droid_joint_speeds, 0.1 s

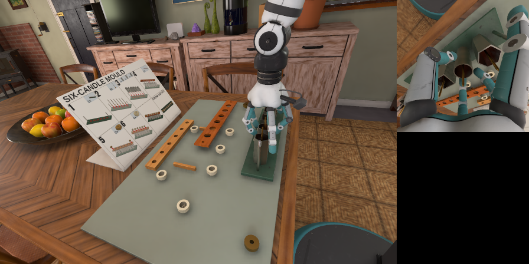R joints -4 29 134 0 17 -7, 422 26 109, 0 0 -100, 98 18 0, 49, tips 0 -32 146, 103 -33 137, 19 26 147, -19 26 147, -105 -34 136. Torso joints 756. Base. Camera 275 525 455, 52 -64 -56, -82 -56 -12

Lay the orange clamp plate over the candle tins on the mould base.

[0.02, -0.50, 0.02, -0.01, 0.48, -0.01, 0.61, 0.000, -0.042, 0.000, 0.014, -0.011, -0.023, 0.021, 0.022, 0.000, -0.021, 0.032, 0.000, -0.005, -0.011, -0.013, -0.001, 0.000, 0.000, 0.00]
